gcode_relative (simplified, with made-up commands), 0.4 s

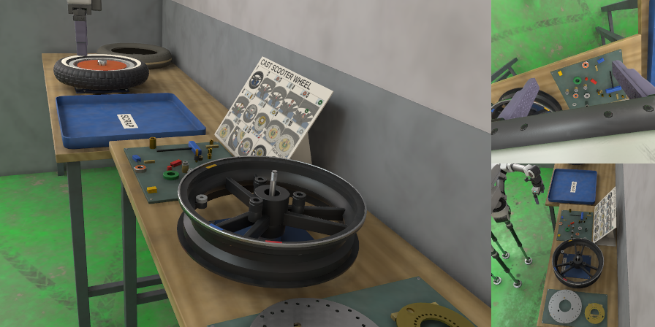R 464 207 333, 0 0 -100, 0 100 0, 110. Base. Camera 490 -926 541, 30 87 -40, 95 -29 8

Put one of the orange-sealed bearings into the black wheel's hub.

M100 (base) 70.9 -71.1 2.6
